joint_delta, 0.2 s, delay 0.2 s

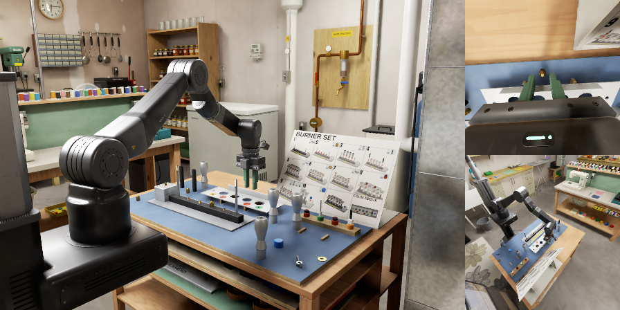R joints -14 71 46 0 63 12, 746 102 64, 0 0 -100, 4 -100 0, 28. Torso joints 479. Base. Camera -365 -853 524, 71 67 -22, 68 -73 -2

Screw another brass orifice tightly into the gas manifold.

R500505499500497446500
